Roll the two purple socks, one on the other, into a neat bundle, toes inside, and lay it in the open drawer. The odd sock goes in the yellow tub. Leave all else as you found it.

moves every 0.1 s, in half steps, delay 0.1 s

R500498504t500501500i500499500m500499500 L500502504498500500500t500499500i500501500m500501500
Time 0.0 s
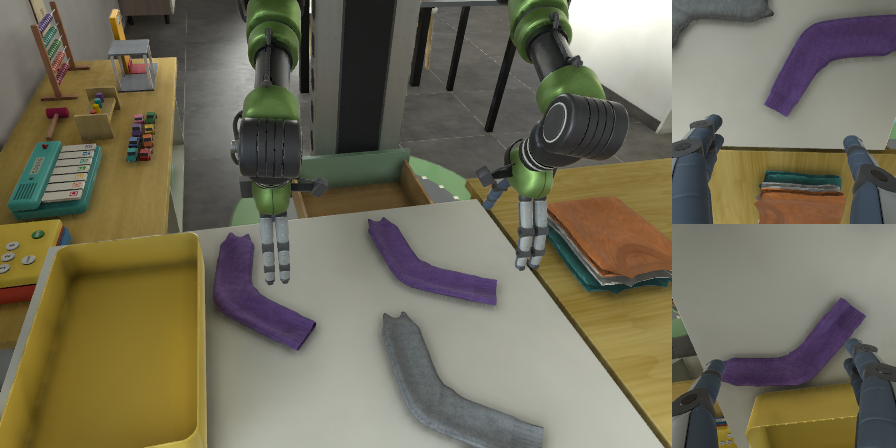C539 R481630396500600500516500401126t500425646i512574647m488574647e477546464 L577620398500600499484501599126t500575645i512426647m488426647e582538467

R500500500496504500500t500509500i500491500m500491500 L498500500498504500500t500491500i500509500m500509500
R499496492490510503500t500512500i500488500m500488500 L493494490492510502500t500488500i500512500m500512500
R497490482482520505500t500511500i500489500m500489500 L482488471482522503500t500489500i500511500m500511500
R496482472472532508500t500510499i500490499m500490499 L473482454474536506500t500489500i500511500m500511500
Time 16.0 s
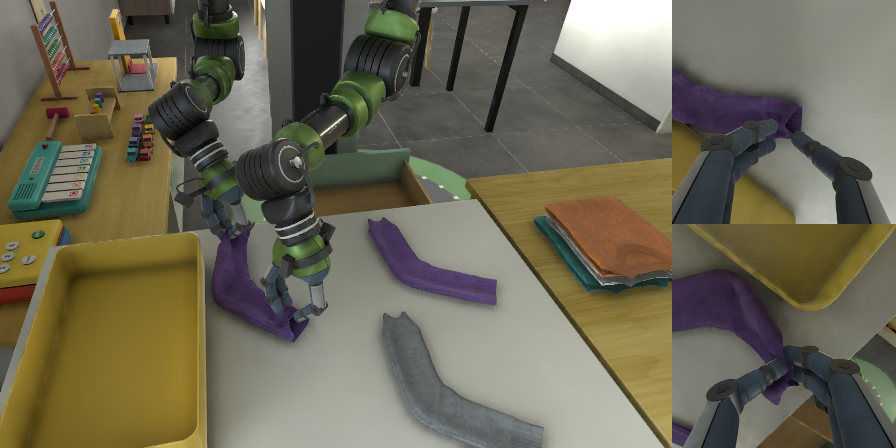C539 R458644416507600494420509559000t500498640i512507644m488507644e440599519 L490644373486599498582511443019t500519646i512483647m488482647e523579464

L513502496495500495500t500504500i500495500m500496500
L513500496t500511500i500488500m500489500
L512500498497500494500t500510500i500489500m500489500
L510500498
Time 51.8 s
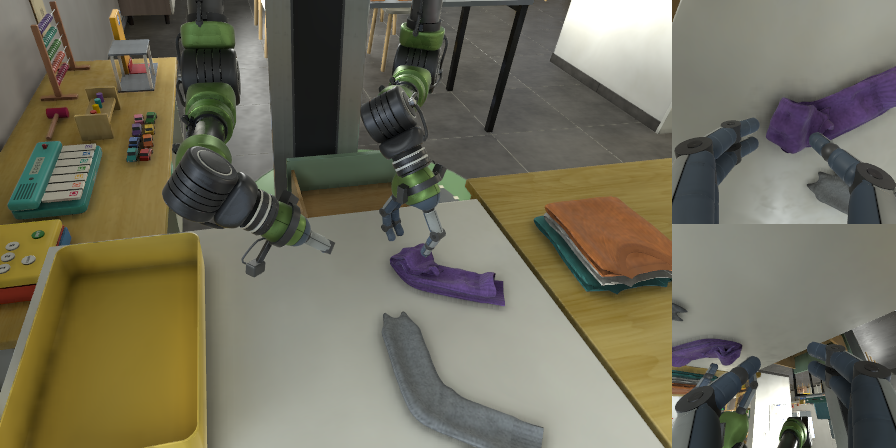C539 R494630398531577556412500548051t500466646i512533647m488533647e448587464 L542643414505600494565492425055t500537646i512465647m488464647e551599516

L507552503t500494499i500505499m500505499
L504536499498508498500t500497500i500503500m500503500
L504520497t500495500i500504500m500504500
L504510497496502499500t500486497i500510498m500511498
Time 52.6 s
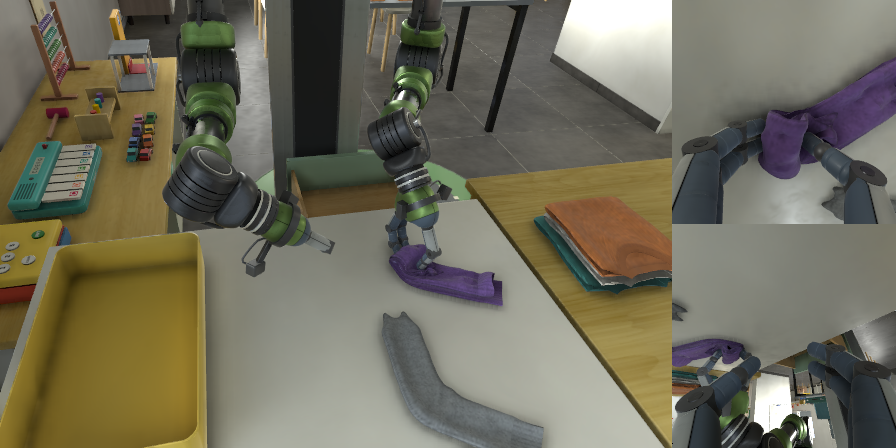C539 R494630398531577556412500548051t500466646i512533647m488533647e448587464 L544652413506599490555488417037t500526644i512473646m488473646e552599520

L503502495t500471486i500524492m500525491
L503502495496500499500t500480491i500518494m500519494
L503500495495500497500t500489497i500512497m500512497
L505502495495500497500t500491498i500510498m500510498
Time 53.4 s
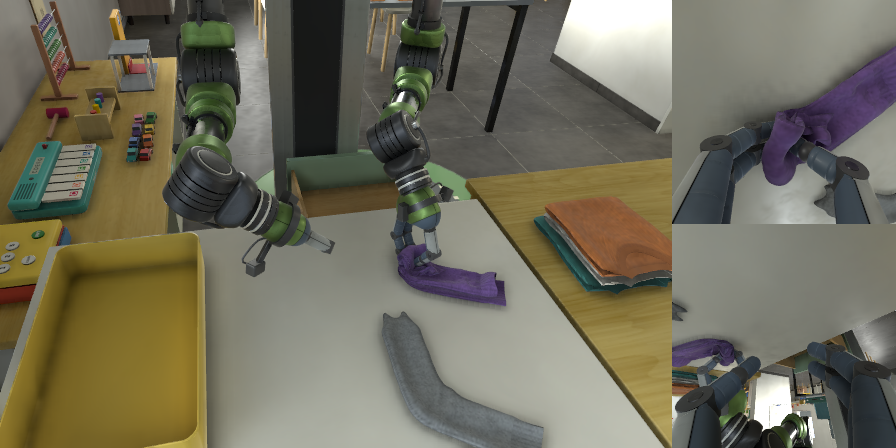C539 R494630398531577556412500548051t500466646i512533647m488533647e448587464 L545652411509599486554483418002t500507640i512488644m488489644e552599520

L502500498t500480488i500520491m500520491
L502500500502500500500t500479488
L500500500504500501500i500520490m500520490
L500498500507500503500m500520490
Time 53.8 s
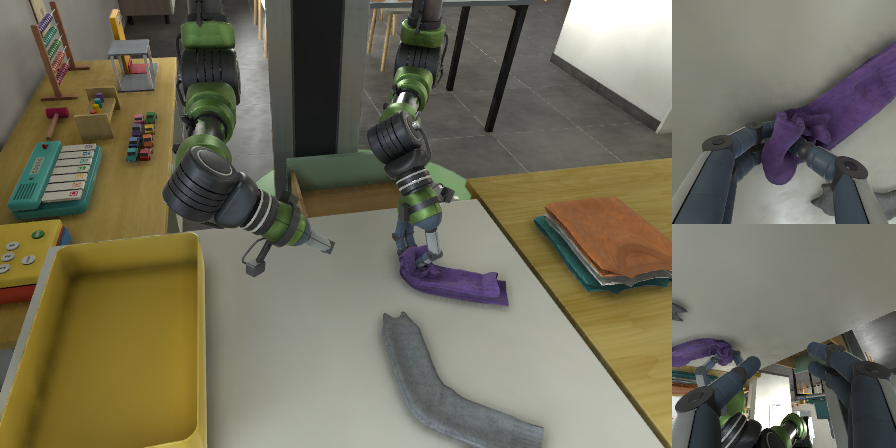C539 R494630398531577556412500548051t500466646i512533647m488533647e448587464 L546652410510598485554482418001t500507640i512489644m488489644e552599520

L502496500509498507500
L504490499514496512500
L506482497523492518500
L507474495530490523500
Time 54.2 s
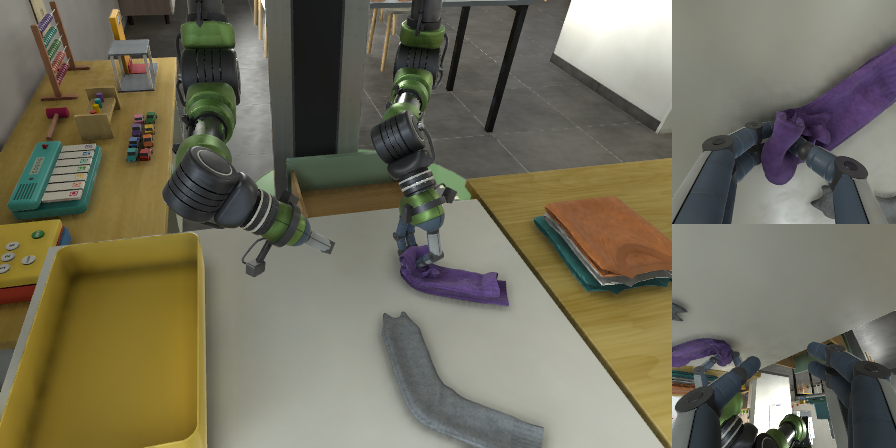C539 R494630398531577556412500548051t500466646i512533647m488533647e448587464 L546651410507599490555488418001t500507640i512489644m488489644e551599518

L511468492537488528500t500479488
L511466492540486530500
L511466492540484532500
L513468494540482532500m500521490
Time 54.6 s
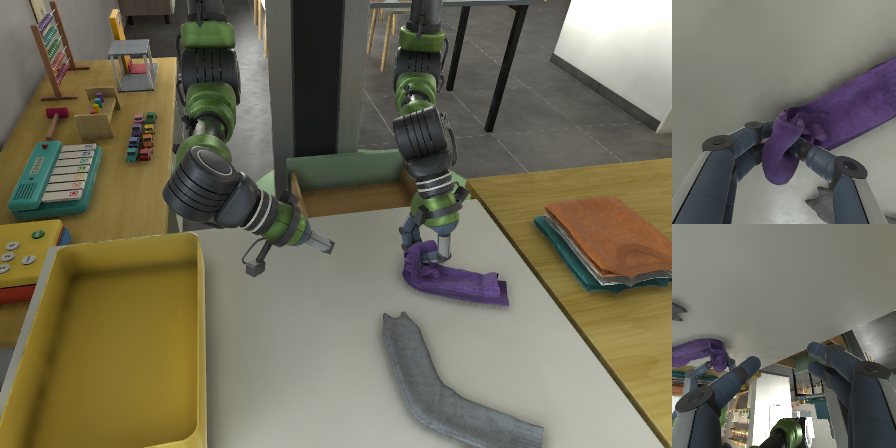C539 R494630398531577556412500548051t500466646i512533647m488533647e448587464 L547647409493600507560510421000t500506640i512489644m488489645e550599507

L515472493536478532500i500521490
L519478491532474533500
L519482491530472533500
L521486490528470532500t500479488m500522489
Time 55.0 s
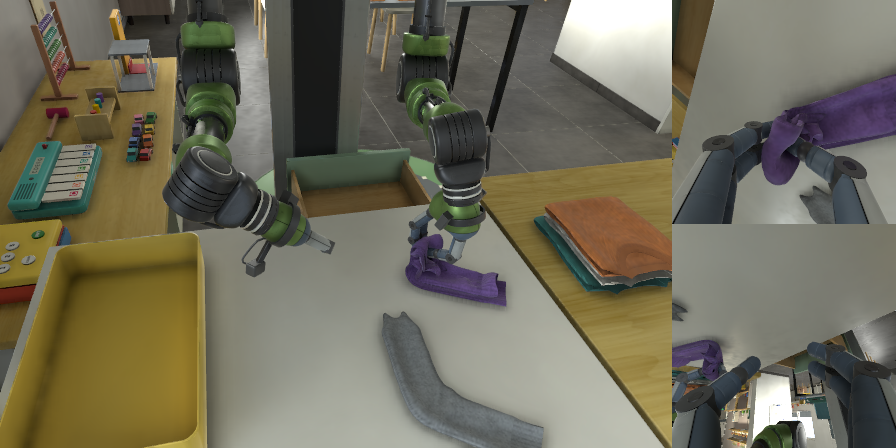C539 R494630398531577556412500548051t500466646i512533647m488533647e448587464 L549642408475593525564536432000t500506640i512488645m488489645e551597495

L521486490528468532500
L521490492528466532500i500522489
L525500490524464530500
L531514489519460525500
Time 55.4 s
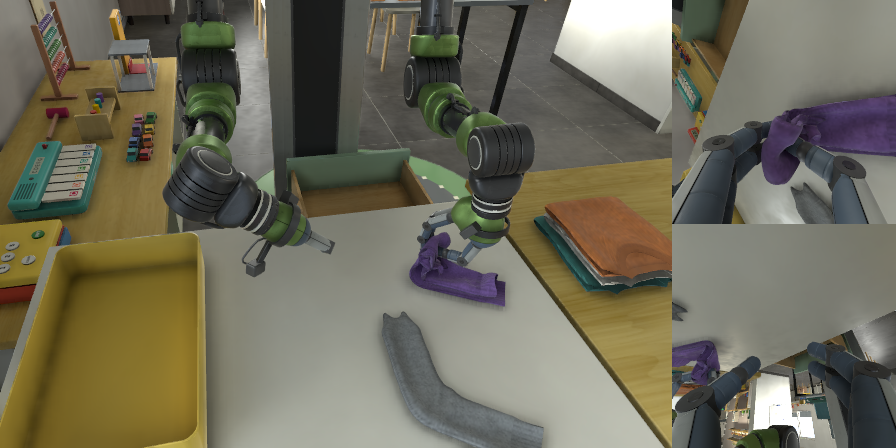C539 R494630398531577556412500548051t500466646i512533647m488533647e448587464 L552640406454583532566556450000t500505640i512488645m488489645e554594485

L538526483511458516500
L542534483503458504500t500482490i500521490m500521490
L534530484493468485500t500487494i500517493m500516493
L523522490489480469500
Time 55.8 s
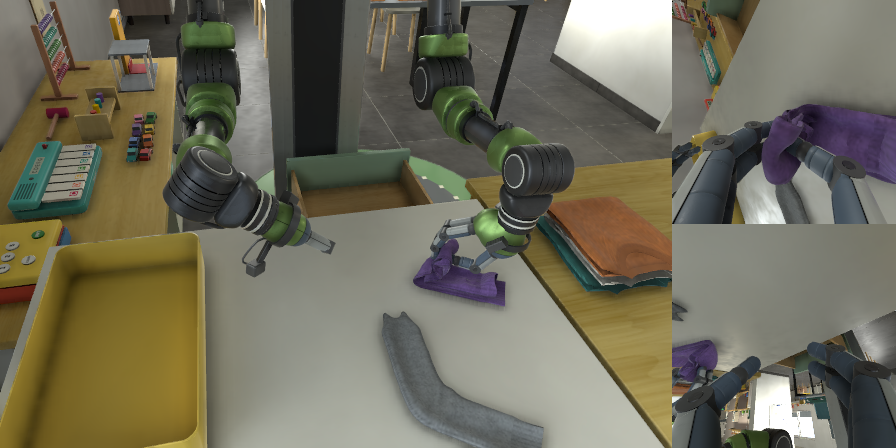C539 R494630398531577556412500548051t500466646i512533647m488533647e447587464 L557643403439575527568567470000t500505640i512488645m488488645e559593481

L511512496485490458500t500481489i500522490m500522489
L504506499484496452500t500480488i500522489
L500504502481498450500t500486493i500516492m500517492
L502502502481500448500t500502501i500503498m500503498
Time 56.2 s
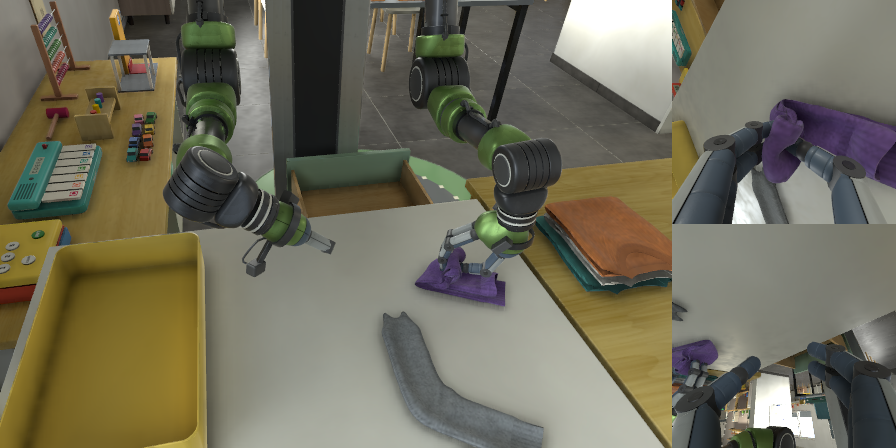C539 R494630398531577556412500548051t500466646i512533647m488533647e447587464 L560646401452586517581551472000t500506640i512489645m488489645e556594485

L504504501481500448500t500512505i500494501m500494501
L506504501483500448500t500514505i500493501m500493501
L506502499483500450500t500518504i500488501m500488501
L506496499484500452500t500509502i500494501m500494501
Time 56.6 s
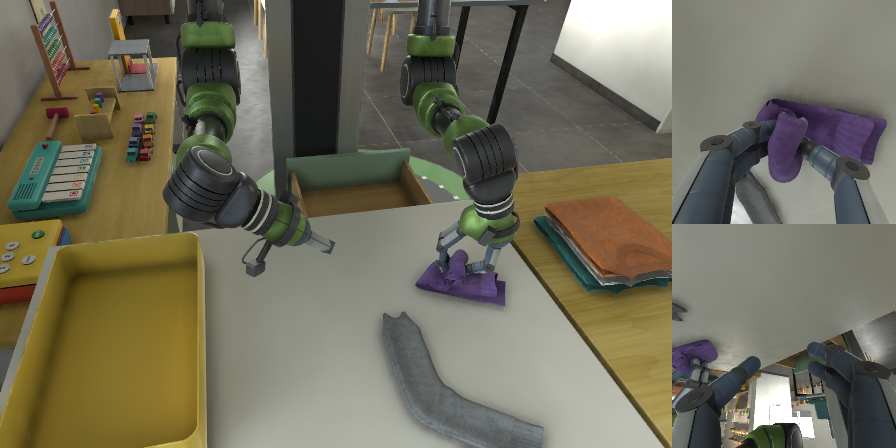C539 R494630398531577556412500548051t500466646i512533647m488533647e448587464 L561646401477597508592524469013t500515644i512485646m488485646e552596492

L504470499488500464500t500507500i500493500m500492500
L497446505492500475500m500496500
L474442513493500485500t500508499i500491500m500491500
L449456523496500489500t500503500i500496500m500497500
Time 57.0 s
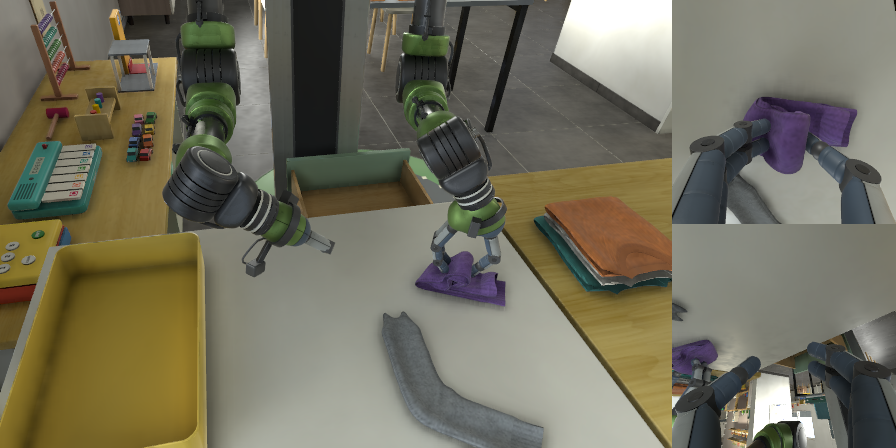C539 R494630398531577556412500548051t500466646i512533647m488533647e448587464 L562643400498600501595502468032t500525646i512476646m488476647e550597495

L432474528496500490500t500507500i500492500m500492500
L430488528496500490500t500505500
L447496523
hold
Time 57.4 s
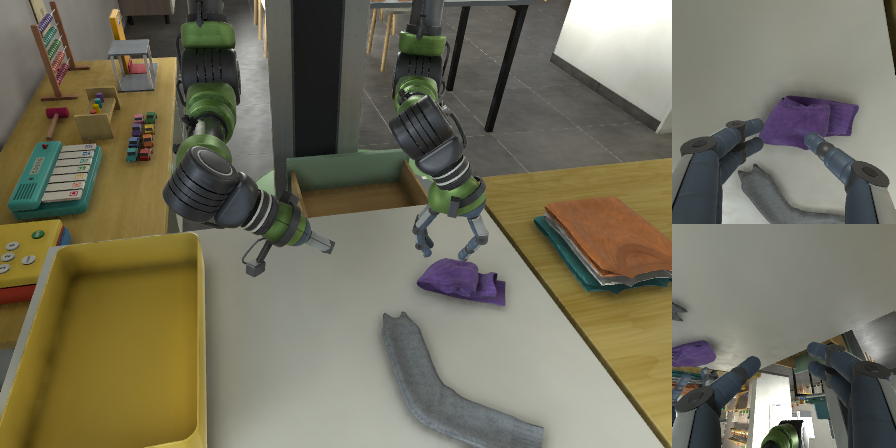C539 R494630398531577556412500548051t500466646i512533647m488533647e448587464 L554637403504600498595495468046t500532646i512469646m488469647e548598498

hold
hold
hold
hold
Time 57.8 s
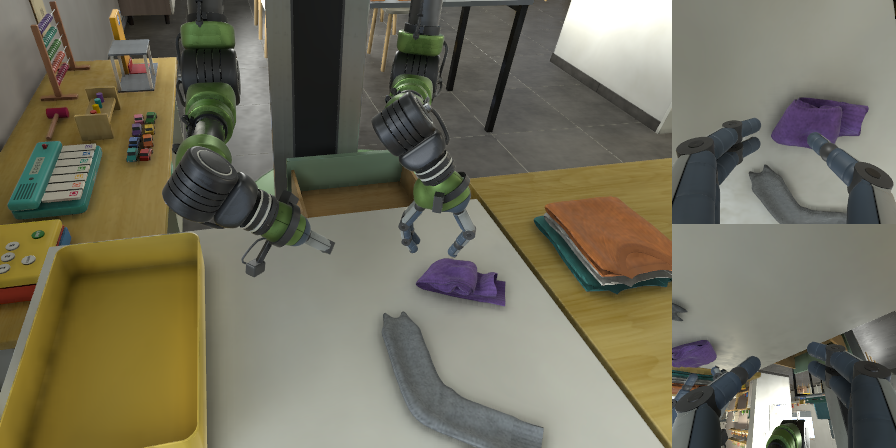C539 R494630398531577556412500548051t500466646i512533647m488533647e448587464 L550637405506600497594494468050t500534646i512467646m488467647e547598499

hold
hold
L504512499500508498500
L508524499500516498500t500502500i500498500m500498500
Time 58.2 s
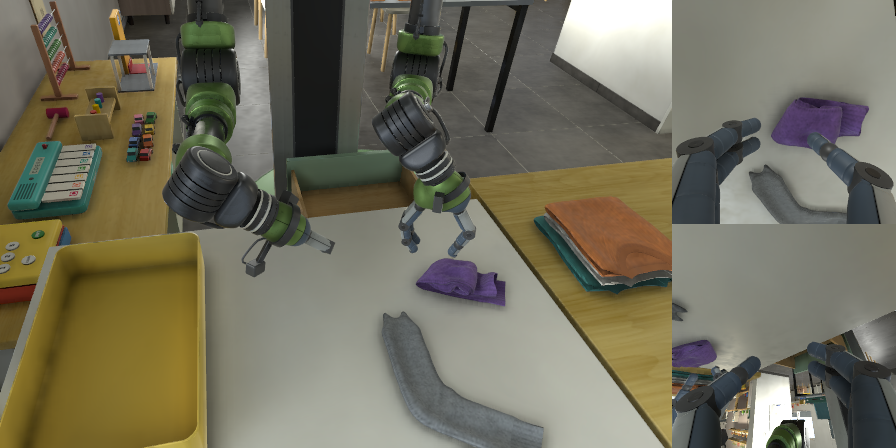C539 R494630398531577556412500548051t500466646i512533647m488533647e448587464 L550637405506600498594494468050t500534646i512467646m488467647e547598499

L514542498499528496500
L518556499499536494500m500498500
L516564499497532492500
L512564500494524491500t500497500i500503500m500503500
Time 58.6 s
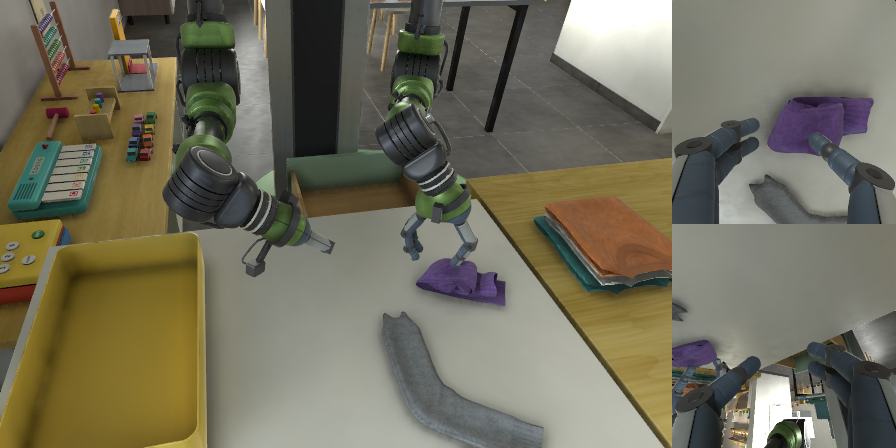C539 R494630398531577556412500548051t500466646i512533647m488533647e447587464 L553643404508600497589492455054t500536646i512465646m488465647e548598501

L508552501494514491500t500494499i500504500m500505499
L504536501494506491500t500497500i500503500m500503500
L504520499495502493500t500496500i500503500m500503500
L504510499495500493500t500487497i500510498m500510498
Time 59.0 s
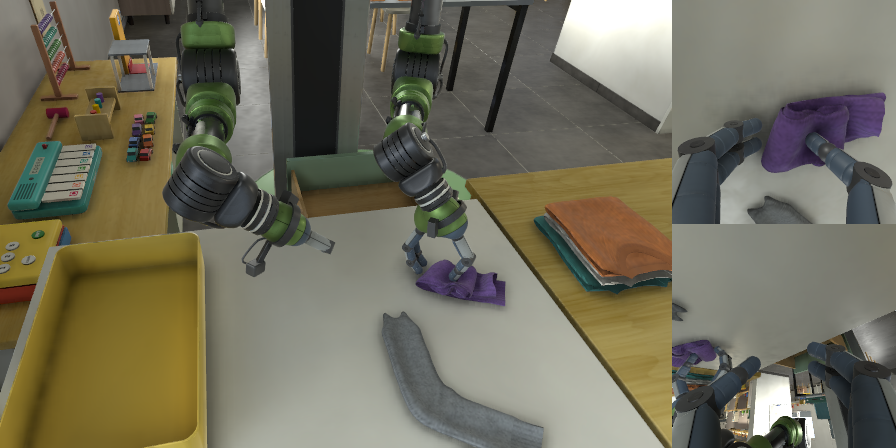C539 R494630398531577556412500548051t500466646i512533647m488533647e448587464 L554651404512599493584486448047t500532645i512468646m488469646e549599505

L506506499495500493500t500496500i500505500m500505500
L506506499t500496501i500504501m500504501
L508504499497500494500t500501501i500500501m500499501
L508504499497500494500t500488497i500510498m500510498
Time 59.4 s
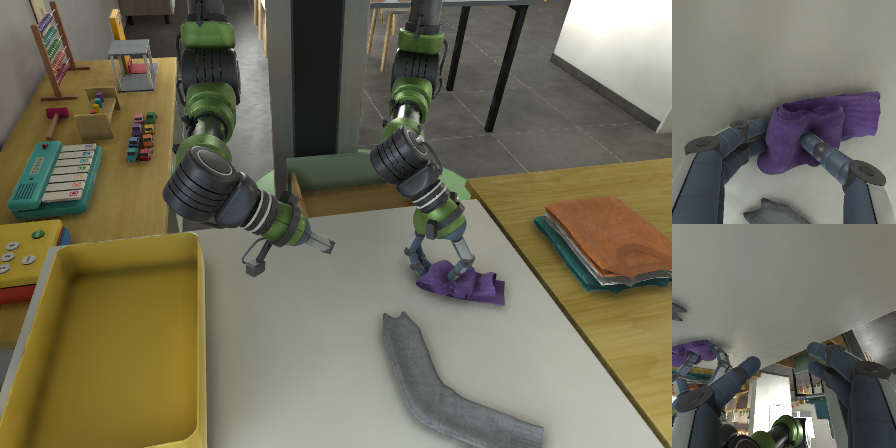C539 R494630398531577556412500548051t500466646i512533647m488533647e448587464 L555651403516598491584482449035t500526645i512474647m488474647e548599505

L508504499497500494500t500475490i500521493m500521493
L508504499497500494500t500469485i500527490m500527490
L508502499497500492500t500474486i500522491m500522491
L506502499495500493500t500481491i500518493m500517494
